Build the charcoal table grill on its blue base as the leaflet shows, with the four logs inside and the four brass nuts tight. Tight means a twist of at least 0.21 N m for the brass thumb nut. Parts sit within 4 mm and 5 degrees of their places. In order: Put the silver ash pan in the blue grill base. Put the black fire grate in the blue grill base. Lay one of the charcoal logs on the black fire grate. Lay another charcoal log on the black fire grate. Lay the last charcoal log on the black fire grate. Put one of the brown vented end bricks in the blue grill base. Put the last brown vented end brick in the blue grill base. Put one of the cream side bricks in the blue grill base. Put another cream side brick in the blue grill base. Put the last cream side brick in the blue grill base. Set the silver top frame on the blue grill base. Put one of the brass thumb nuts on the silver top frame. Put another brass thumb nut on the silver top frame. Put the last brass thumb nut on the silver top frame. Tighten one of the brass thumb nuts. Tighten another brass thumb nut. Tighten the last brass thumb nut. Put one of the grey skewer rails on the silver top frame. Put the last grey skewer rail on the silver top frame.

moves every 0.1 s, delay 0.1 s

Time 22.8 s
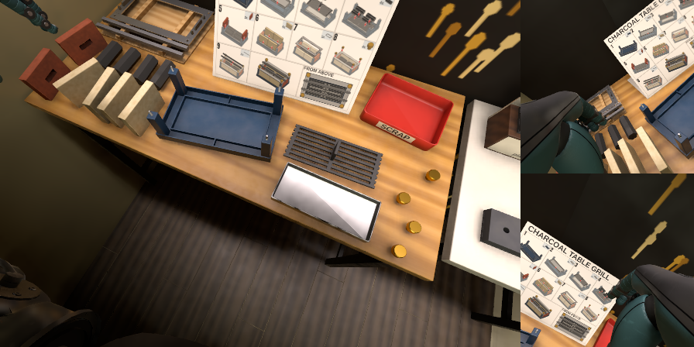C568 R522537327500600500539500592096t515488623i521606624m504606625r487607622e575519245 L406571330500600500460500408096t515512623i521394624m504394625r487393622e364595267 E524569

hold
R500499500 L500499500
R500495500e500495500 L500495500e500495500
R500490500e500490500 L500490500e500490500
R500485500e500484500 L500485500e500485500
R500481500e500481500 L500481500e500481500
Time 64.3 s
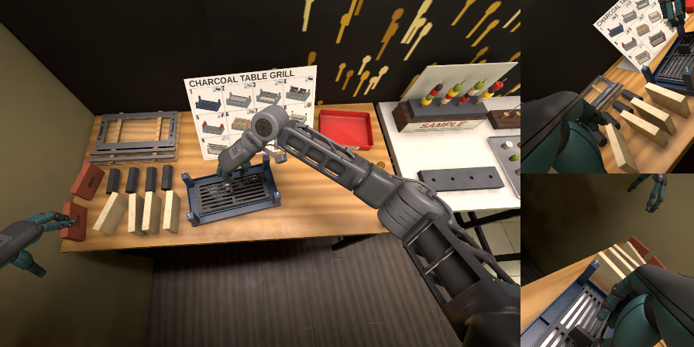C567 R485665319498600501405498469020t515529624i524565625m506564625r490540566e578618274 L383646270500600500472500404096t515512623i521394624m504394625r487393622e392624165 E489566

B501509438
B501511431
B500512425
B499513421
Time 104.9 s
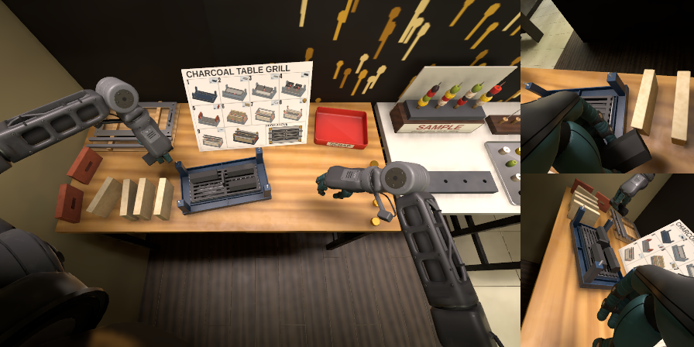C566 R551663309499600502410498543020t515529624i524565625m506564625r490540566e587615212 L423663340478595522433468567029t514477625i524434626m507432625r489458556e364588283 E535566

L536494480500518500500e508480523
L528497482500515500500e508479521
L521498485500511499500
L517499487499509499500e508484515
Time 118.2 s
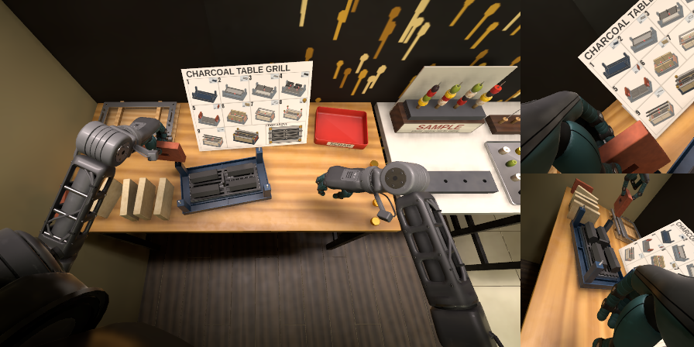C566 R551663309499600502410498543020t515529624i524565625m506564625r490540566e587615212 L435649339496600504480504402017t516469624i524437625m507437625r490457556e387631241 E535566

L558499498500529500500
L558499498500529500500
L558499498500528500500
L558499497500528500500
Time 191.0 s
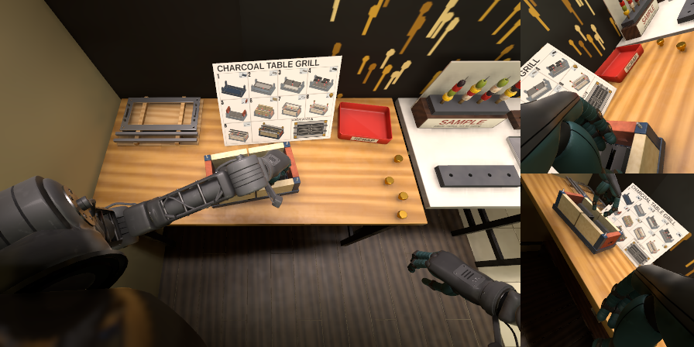C566 R595658253500600500447500585020t515529624i524565625m506564625r490540566e583610149 L510665319502600503440504420031t515476624i524431626m507430626r490460566e409643276 E548566

L473500517497496502500t500497499i499502499m500502499r500500501
L463501524495494503500t501491498i499505499m500505498r500500499
L456501529494492504500t500499500i500501500m500501500r500500501
L454502530494492504500t500493498i500504499m500504499r500500498
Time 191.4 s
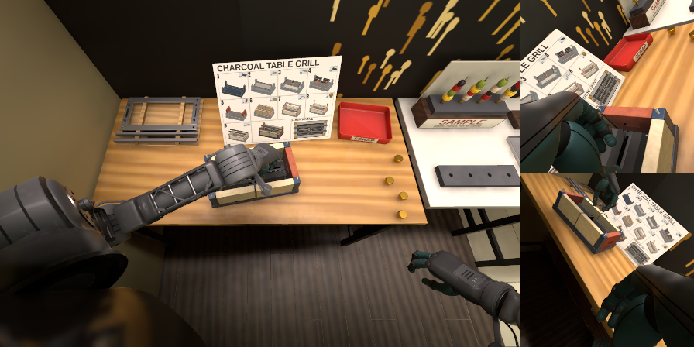C566 R595658253500600500447500585020t515529624i524565625m506564625r490540566e583610149 L500665326499600499444498417021t515470623i523435625m507434624r490460566e404641276 E548566

L452504530494492504500t499504501i501498501m500498501r500500501
L452505531494492504500
L453507531493492504500
L453508531493492503500i500499500
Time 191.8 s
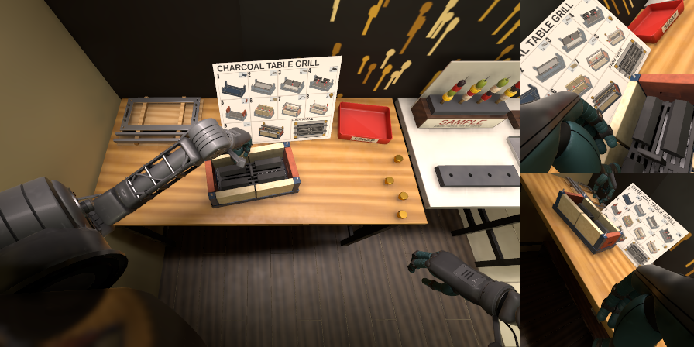C566 R595658253500600500447499585020t515529624i524565625m506564625r490540566e583610149 L477667340494599488456486411022t515471624i524435625m507434625r490460566e394636277 E548566

L453510530493492503500
L453512530494492503500
L454513530494492503500
L453514530494492503500
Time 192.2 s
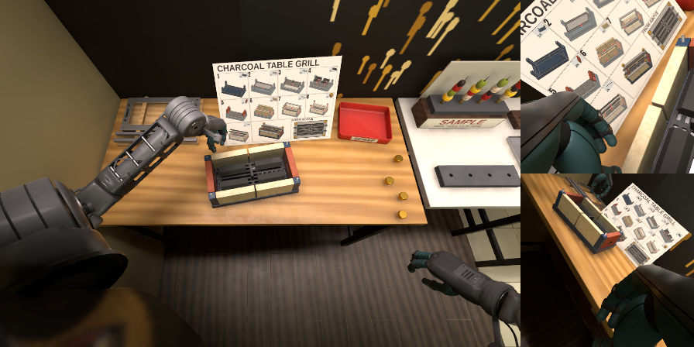C566 R595658253500600500447499585020t515529624i524565625m506564625r490540566e583610149 L457671352492597477467475409023t515472624i524434625m507434625r490460566e390633278 E548566

L453515530493492502500
L454515530493492502500
L454515530493492502500e495491516
L454515530494492502500
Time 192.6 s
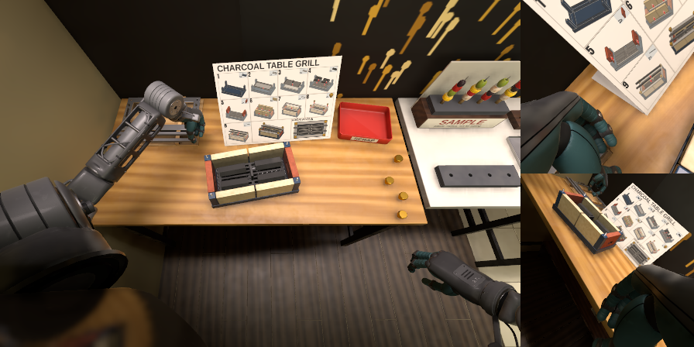C566 R595658253500600500447500585020t515529624i524565625m506564625r490540566e583610149 L438678364492594466478465409023t515472624i524434625m507434625r490460566e388630284 E548566

L453515530494492502500
L454515530494493501500
L453515530493493501500
L453515530493492501500
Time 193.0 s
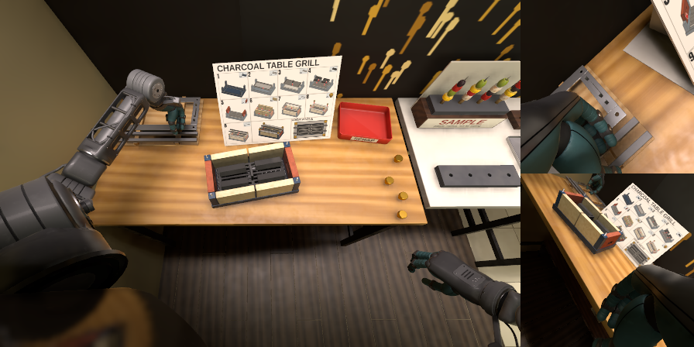C566 R595658253500600500447500585020t515529624i524565625m506564625r490540566e583610149 L418684376495589456489455411023t515472624i524434625m507434625r490460566e388626293 E548566

L455514528494492501500
L459513526495493501500
L469510519496495501500
L480507512497497501500
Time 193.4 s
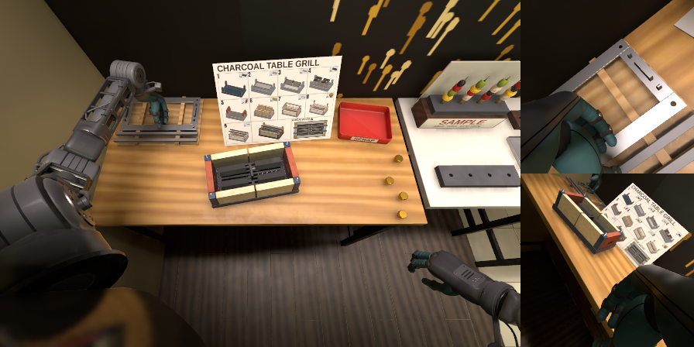C566 R595658253500600500447500585020t515529624i524565625m506564625r490540566e583610149 L402690386499585447498447415023t515472624i524434625m507434625r490460566e391621303 E548566

L491504505
hold
hold
hold
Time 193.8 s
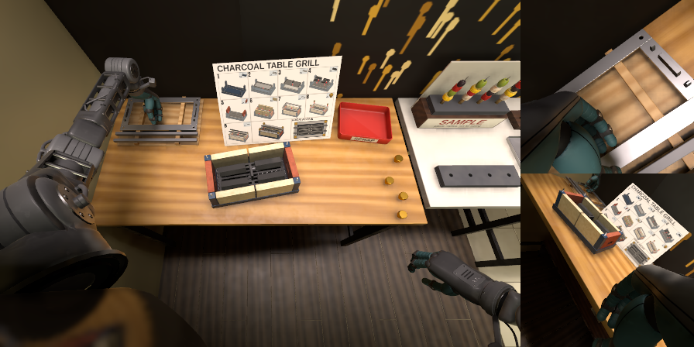C566 R595658253500600500447500585020t515529624i524565625m506564625r490540566e583610149 L397691390500584445500445416023t515472624i524434625m507434625r490460566e393619308 E548566

L500506501
L500512501
L500517500
L500518499
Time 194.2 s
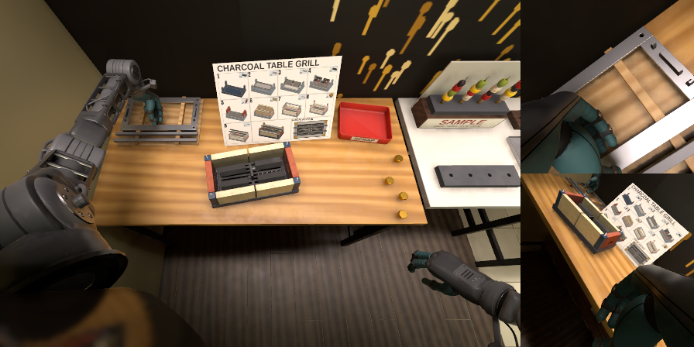C566 R595658253500600500447500585020t515529624i524565625m506564625r490540566e583610149 L397694390500584445500445416023t515472624i524434625m507434625r490460566e394619309 E548566

L500513496
L500506494
L500502495
L500500498
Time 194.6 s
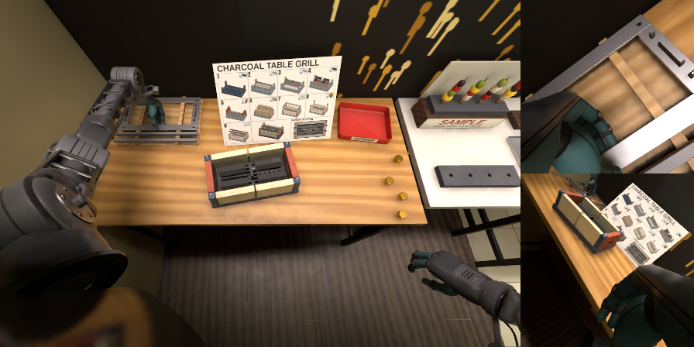C566 R595658253500600500447500585020t515529624i524565625m506564625r490540566e583610149 L396699388499584445500445416023t515472624i524434625m507434625r490460566e396620309 E548566

hold
hold
Lt500496500i500505500m500504500
hold
Li500505500m500505500
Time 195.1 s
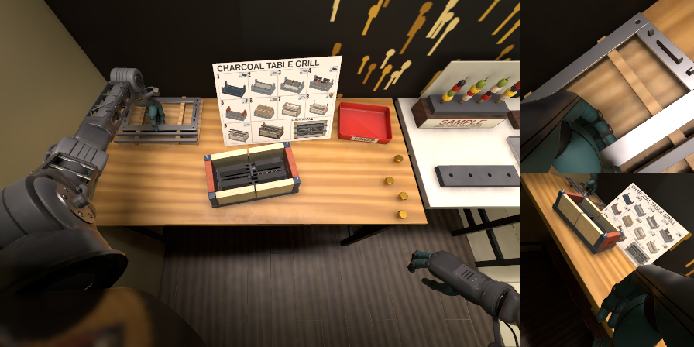C566 R595658253500600500447500585020t515529624i524565625m506564625r490540566e583610149 L396699388500584445500445416019t515470624i524436625m507436625r490460566e395621308 E548566

Lt500497500i499500500m500505500
Lm500499500
Lt500497501
Lt500499500i500503499m500503499
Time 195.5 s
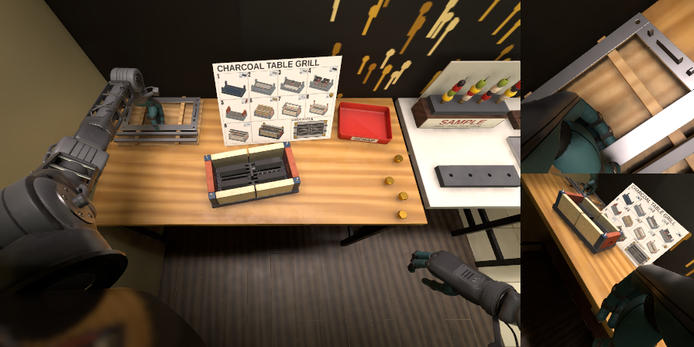C566 R595658253500600500447500585020t515529624i524565625m506564625r490540566e583610149 L397699388500584445500445416016t515467624i523436626m507437626r490460566e395621308 E548566

L500500500t501492497i500507498m499509497r500500498
Lt502485494i499510497m499511496r500500497
Lt502483494i499511497m499510496r500500497
L500499500501500500500r500500497
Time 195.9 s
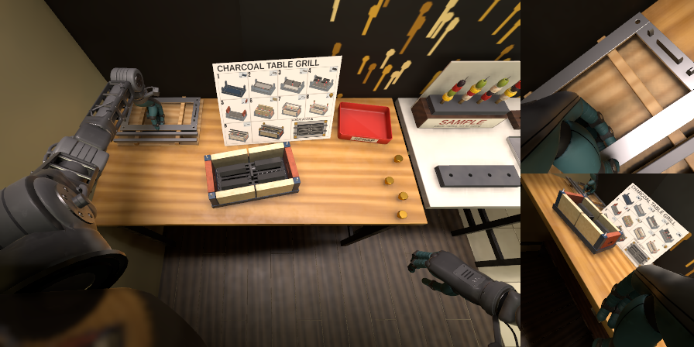C566 R595658253500600500447500585020t515529624i524565625m506564625r490540566e583610149 L397699388500584445500445416009t515463623i524439625m506440625r490460563e395621308 E548566

L500495500503500500500m500509496r500500497
L500491500505500500500r500500497
L500487500506500500500i498511496r500500497
L500484501507500500500t501485495i497513496m499512495r500499497
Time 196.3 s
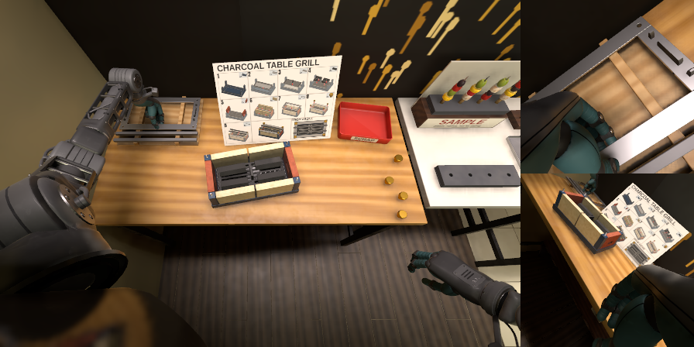C566 R595658253500600500447500585020t515529624i524565625m506564625r490540566e583610149 L396697387500586449501449414010t515463623i524437626m507439626r490460560e392622304 E548566

L500484501507500500500
L500484502506500499500
L500489502t502487495i498516494m499516492r500499498
hold
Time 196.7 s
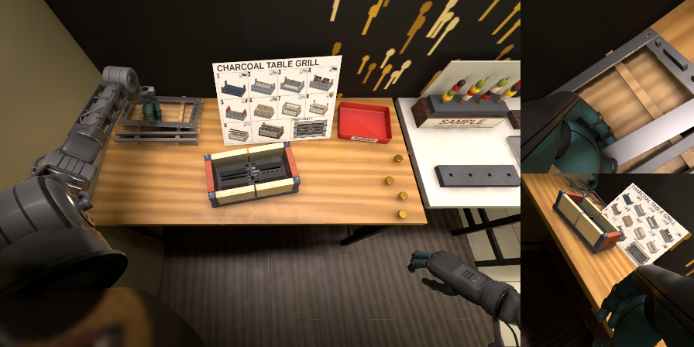C566 R595658253500600500447500585020t515529624i524565625m506564625r490540566e583610149 L397692388500589455500455411011t514462623i524436627m507437628r490458557e389622300 E548566

L500498501502500500500
hold
Lt504487496r500499500
L500498502502500500500
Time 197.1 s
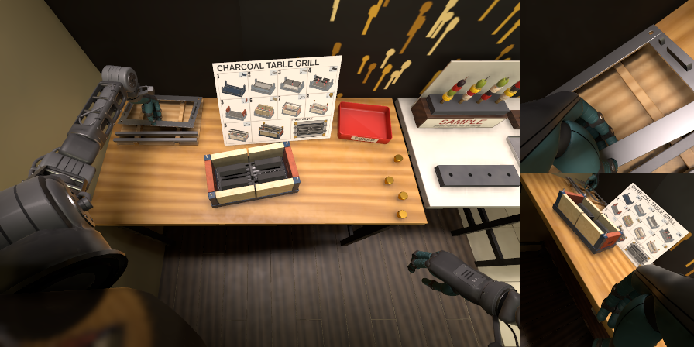C566 R595658253500600500447500585020t515529624i524565625m506564625r490540566e583610149 L397692387500589455500455411011t514463623i525437626m508437628r490458556e389622300 E548566

hold
L500493501
L499486501503500500500
L499473501
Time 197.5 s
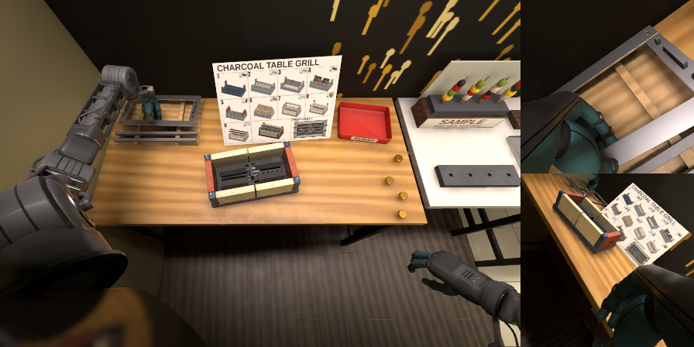C566 R595658253500600500447500585020t515529624i524565625m506564625r490540566e583610149 L397690387500590456500456410011t514463623i525437626m508437628r490457556e388622299 E548566

L500458500t504487496m498517491
L502451491
L504455475502499500500
L506467458502497500500
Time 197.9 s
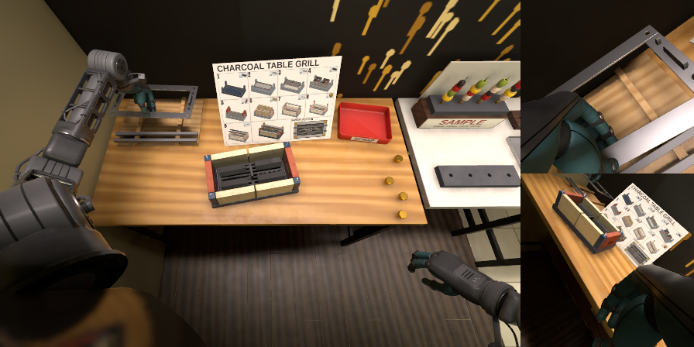C566 R595658253500600500447499585020t515529624i524565625m506564625r490540566e583610149 L397674385500590457501457410011t515463623i525437626m508438627r490457556e384620296 E548566

L508479449502496500500
L512486447502496500500
L518490447502497500500e494508453
L526493450502497500500
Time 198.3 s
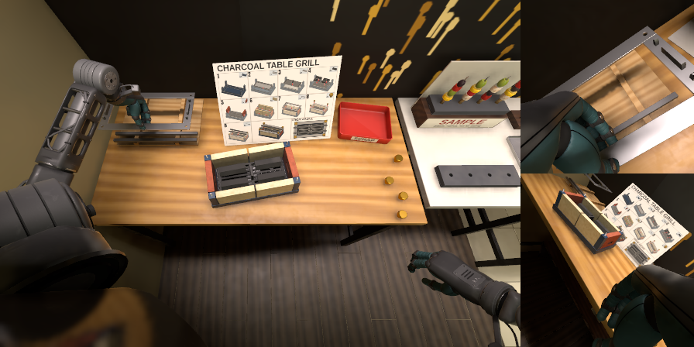C566 R595658253500600500447500585020t515529624i524565625m506564625r490540566e583610149 L401666363502591459506459409011t515463623i525437626m508438627r490457556e379624278 E548566

L533494454502496500500
L541496460502496500500
L547496466502496500500
L551497472502496500500
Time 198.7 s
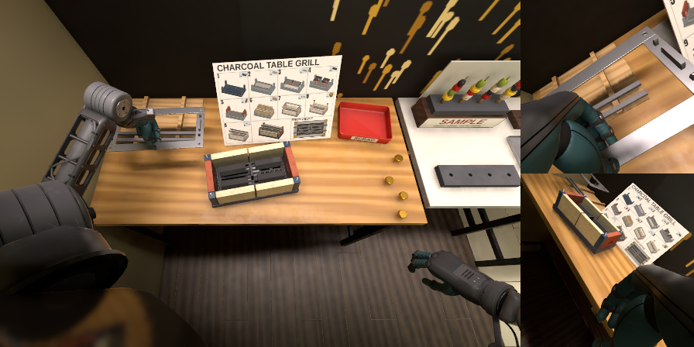C566 R595658253500600500447500585020t515529624i524565625m506564625r490540566e583610149 L419664343504592461512461409011t515463623i525437626m508438627r490457556e381629260 E548566

L553497477502496500500
L554498481503497500500
L555498483503497500500e516511511
L556498482502497500500e519512515
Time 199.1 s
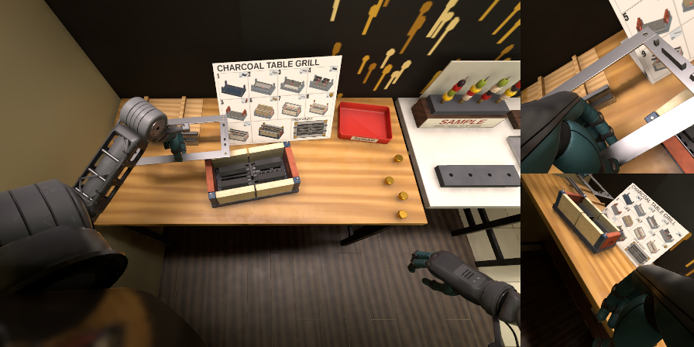C566 R595658253500600500447500585020t515529624i524565625m506564625r490540566e583610149 L442664334506593463517462409011t515463623i525437626m508438627r490457556e387634261 E548566

L555497483502497500500e525513517
L555498483503496500500t504487496m498517491e528514515
L555498483503496501500
L555498482502497501500
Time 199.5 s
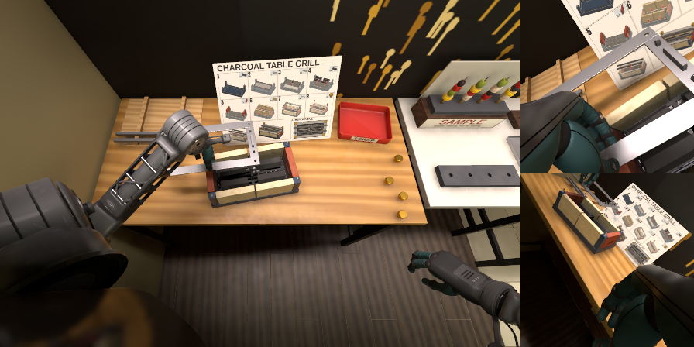C566 R595658253500600500447500585020t515529624i524565625m506564625r490540566e583610149 L465664326507593465522464409011t516463623i525437626m508438627r490457556e399640268 E548566

L555497482502497500500
L553501483502497500500
L550507484503497500500
L539513488503497501500
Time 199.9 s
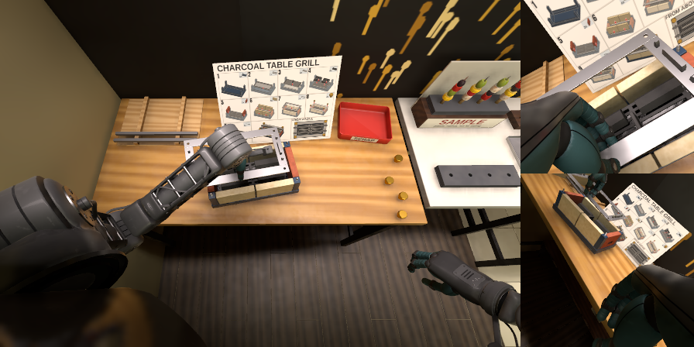C566 R595658253500600500447500585020t515529624i524565625m506564625r490540566e583610149 L488665319508594466526465410011t516464623i525437626m508439627r490457556e416645272 E548566

L522515493
L507511499
L501505501
hold
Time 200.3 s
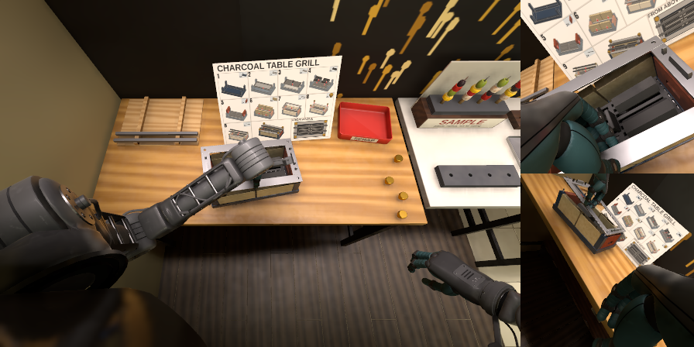C566 R595658253500600500447500585020t515529624i524565625m506564625r490540566e583610149 L493671317508594467528466410012t516465624i524437626m508439627r490457556e419646271 E548566

hold
hold
L499498500501500500500
hold
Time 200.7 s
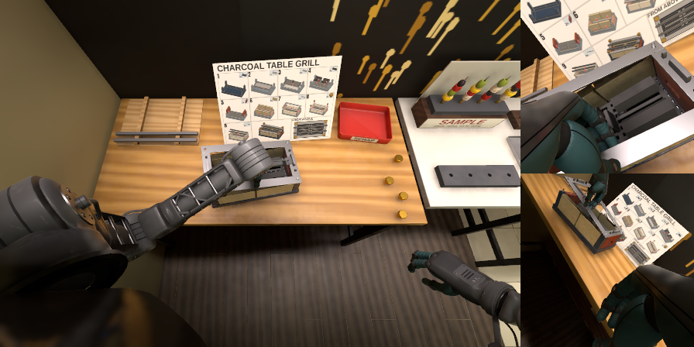C566 R595658253500600500447500585020t515529624i524565625m506564625r490540566e583610149 L494671317509594467528466410012t516465624i524437626m508439627r490457556e419646271 E548566

L499498500501500499500
L499499500502500498500e494499501
L499499500502500498500
L498499500502501497500
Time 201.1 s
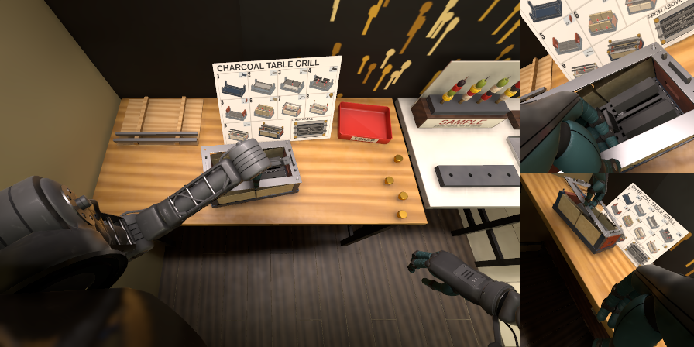C566 R595658253500600500447500585020t515529624i524565625m506564625r490540566e583610149 L493671317511594468527466410012t516465624i524437626m508439627r490457556e418646271 E548566

L499498500502501496500
L498499500502500496500
L498499500502500497500
L498499500502500497500
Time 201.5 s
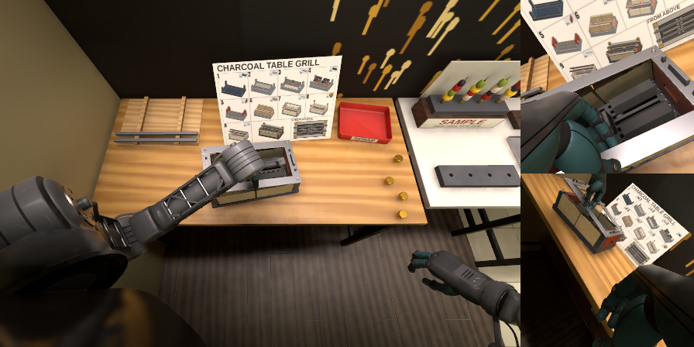C566 R595658253500600500447500585020t515529624i524565625m506564625r490540566e583610149 L493671317517594469525466409012t517465624i524438626m508439627r490457556e414645268 E548566

L499499500502500496500t502485495i497513496m497516490
L499499500502500496500
L499499500502500497500
L498499500
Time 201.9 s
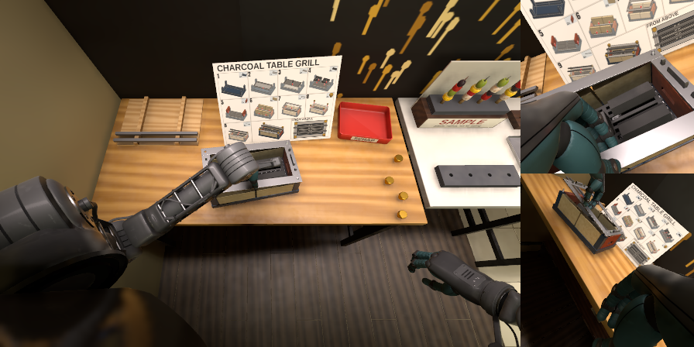C566 R595658253500600500447500585020t515529624i524565625m506564625r490540566e583610149 L493671317522593470523465409012t516465624i523437626m507439627r490457556e411645266 E548566

L498498500502500499500
L499498500
hold
hold
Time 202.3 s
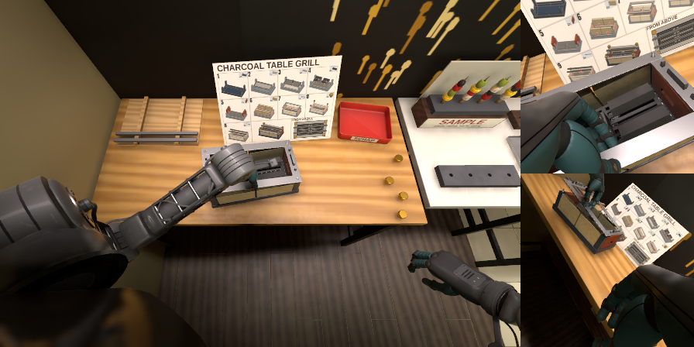C566 R595658253500600500447500585020t515529624i524565625m506564625r490540566e583610149 L493671317524593471522466409012t516465624i523437626m507439627r490457556e410645265 E548566

hold
L499499500502500500500
L499499500502500499500t501486495
L498498500503500498500
L498498500503500497500
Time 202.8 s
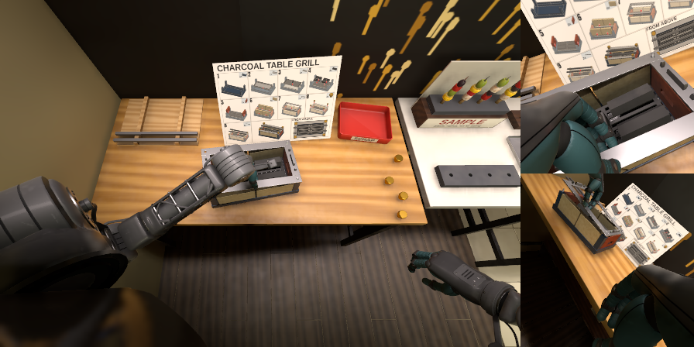C566 R595658253500600500447500585020t515529624i524565625m506564625r490540566e583610149 L493671317526593473521467408012t516465624i523437626m507439627r490457556e409644264 E548566

L498499500504500497500
L499499499504500497500
L499498499504500497500
L499498500503500497500
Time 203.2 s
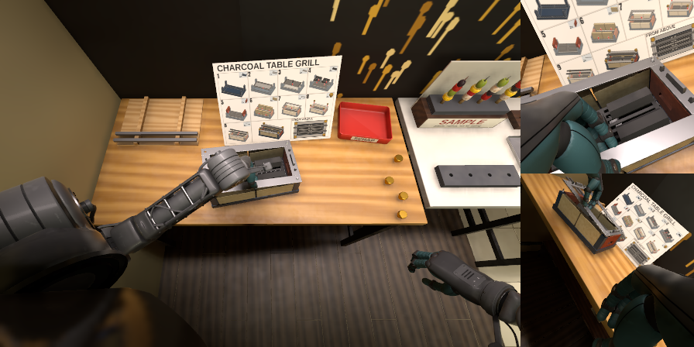C566 R595658253500600500447500585020t515529624i524565625m506564625r490540566e583610149 L493671317531592476520469407012t516465624i523437626m507439627r490457556e406643261 E548566

L498499500503500498500
hold
L499499500502499499500
Lt499486495
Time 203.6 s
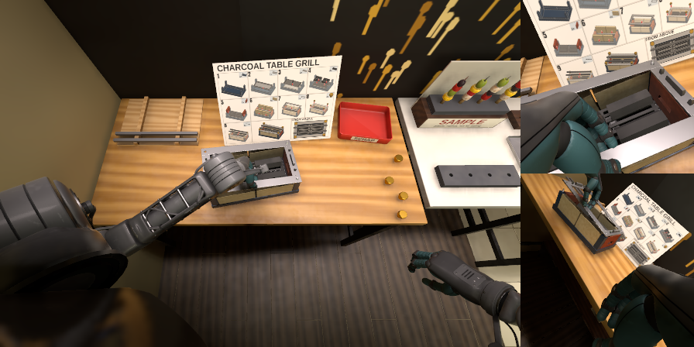C566 R595658253500600500447500585020t515529624i524565625m506564625r490540566e583610149 L492672317533592478519470406012t516465624i523437626m507439627r490457556e404643260 E548566

hold
hold
hold
L499498500502500500500
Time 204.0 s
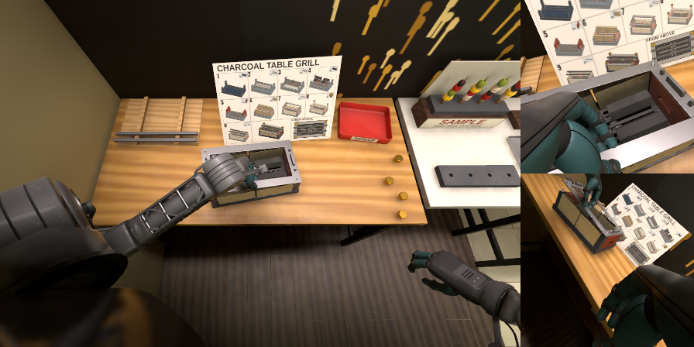C566 R595658253500600500447500585020t515529624i524565625m506564625r490540566e583610149 L492672317534591478520470406012t516465624i523438626m507439627r490457556e404642259 E548566

L499498500502500499500
L499498499503500498500
L499498499503500498500
L499498499503500497500
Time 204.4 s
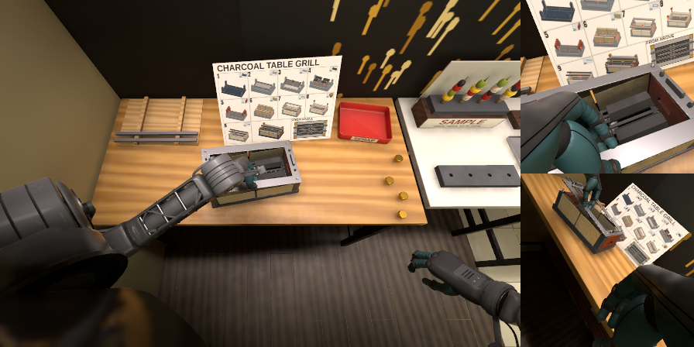C566 R595658253500600500447500585020t515529624i524565625m506564625r490540566e583610149 L492672317537591480519472406012t516465624i523437626m507439627r490457556e402642258 E548566

L499498500504500497500
L498498500504500497500
L499498500503500498500
L499498500503500498500
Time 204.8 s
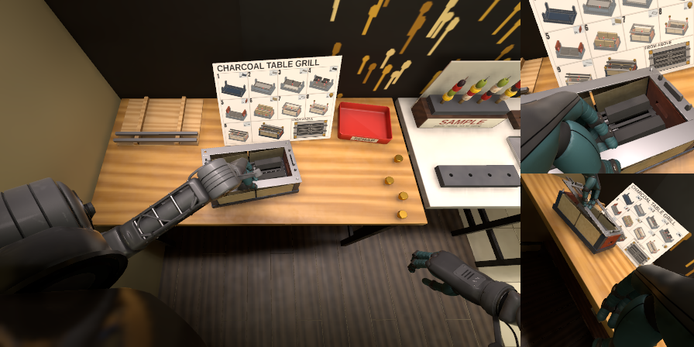C566 R595658253500600500447500585020t515529624i524565625m506564625r490540566e583610149 L492672317541590483518474405012t516465624i523438626m507439627r490457556e400640255 E548566

L499498500
L499498500502500499500t498485495i499512496
hold
hold
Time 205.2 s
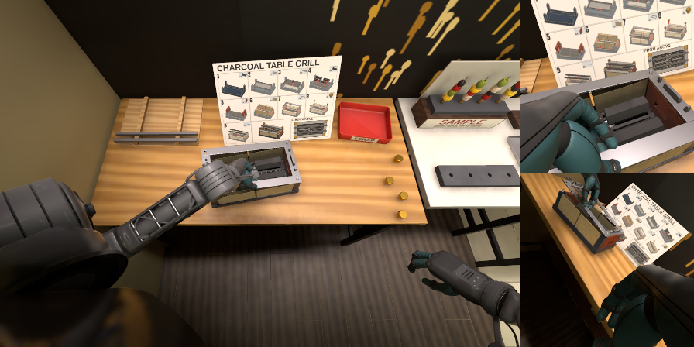C566 R595658253500600500447500585020t515529624i524565625m506564625r490540566e583610149 L492672317543589484517475405012t516465624i524438626m507439627r490457556e399640254 E548566

L498501500505500495500
L496504500506500490500
L496505500501500491500i499508498
L498504501495500495500t502480493i499506498m499512495
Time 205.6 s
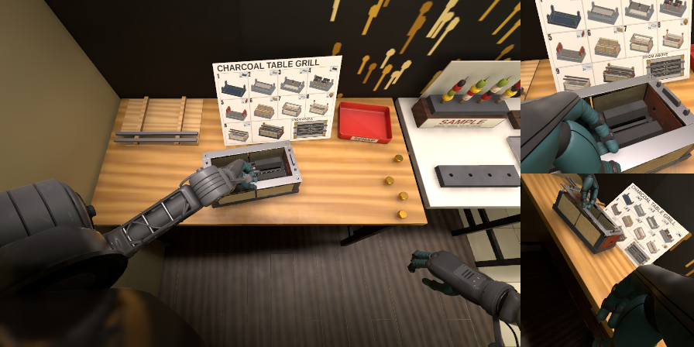C566 R595658253500600500447500585020t515529624i524565625m506564625r490540566e583610149 L492673317552585488515477404011t515468625i523444624m507440625r490457556e394637250 E548566

L499503501495501498500
L499501500
L499500500499500500500
hold
L499499500
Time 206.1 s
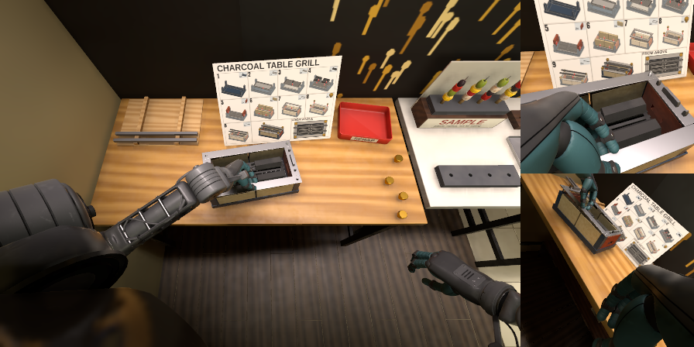C566 R595658253500600500447500585020t515529624i524565625m506564625r490540566e583610149 L492674318553583484514472405011t514467625i523445624m507439626r490457556e394637251 E548566

L499496499
L499493499
L499492500
L500492500
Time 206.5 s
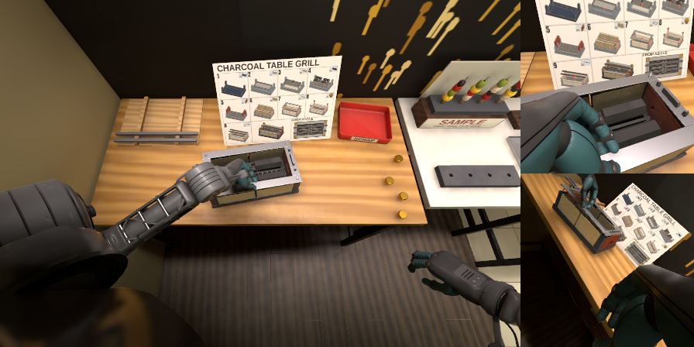C566 R595658253500600500447500585020t515529624i524565625m506564625r490540566e583610149 L492672317553583484514472405011t515467625i524444624m507439626r490457556e394637251 E548566

L500494500e499499505
hold
Lt502483494m499516493
hold
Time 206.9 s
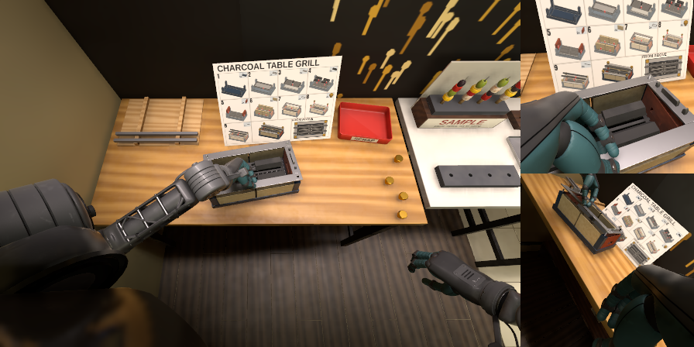C566 R595658253500600500447500585020t515529624i524565625m506564625r490540566e583610149 L492671317553583483514472405007t515465624i522450622m507436627r490457556e393637252 E548566

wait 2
L500499499501500500500
L500499499502500500500
L500498499503500500500
L501498499503500500500
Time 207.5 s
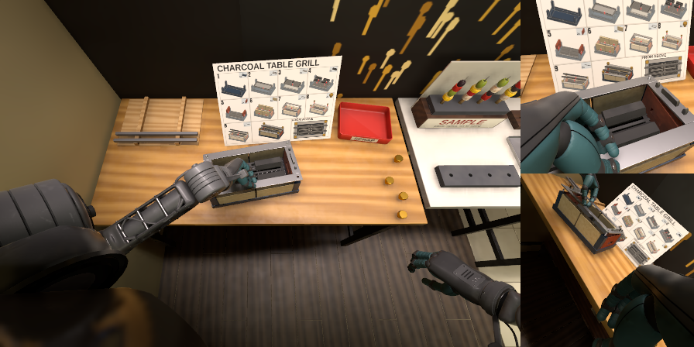C566 R595658253500600500447500585020t515529624i524565625m506564625r490540566e583610149 L492671317553584485514475404007t515465624i522450622m507436627r490457556e393636252 E548566

L501498499504500500500
L500499499504500501500
L500499499504500501500
L500502498t502489495i499503499m499507497
